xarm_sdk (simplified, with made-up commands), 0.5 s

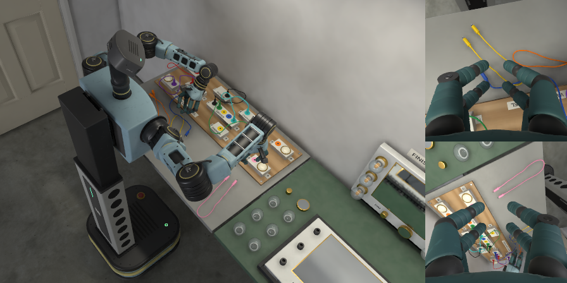R 310 -440 303, 5 12 -99, -92 40 0, 31, tips 19 -24 131, 19 24 131, -19 24 131, -19 -24 131. L 358 10 147, -51 13 -85, 23 97 0, 20, tips 19 18 131, 19 -18 131, -19 -18 131, -19 18 131. Base. Camera -440 -940 1500, 45 42 -79, 74 -66 7
right.set_servo_cartesian([309.6, -440.3, 302.9, 179.8, 7.8, -113.7])
right.set_gripper_position(238)
right.move_thumb(18.5, -23.6, 130.7)
right.move_index(18.6, 23.9, 131.0)
right.move_middle(-18.6, 23.7, 130.9)
right.move_ring(-18.6, -24.0, 130.6)
left.set_servo_cartesian([357.8, 9.6, 147.1, 179.7, -31.5, 166.7])
left.set_gripper_position(149)
left.move_thumb(18.6, 17.8, 131.1)
left.move_index(18.6, -18.0, 130.9)
left.move_middle(-18.6, -17.9, 131.1)
left.move_ring(-18.6, 17.5, 130.8)
base.move(0.0, 0.0, 0.0)

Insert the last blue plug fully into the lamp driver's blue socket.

right.set_servo_cartesian([309.5, -440.2, 303.0, 179.8, 7.8, -113.7])
right.set_gripper_position(239)
right.move_thumb(18.5, -23.6, 130.6)
right.move_index(18.6, 24.4, 130.9)
right.move_middle(-18.6, 24.0, 130.4)
right.move_ring(-18.6, -24.1, 130.6)
left.set_servo_cartesian([375.1, -12.5, 127.0, 180.3, -44.2, 184.6])
left.move_thumb(18.6, 18.4, 130.9)
left.move_index(18.6, -17.2, 130.8)
left.move_middle(-18.6, -17.4, 130.6)
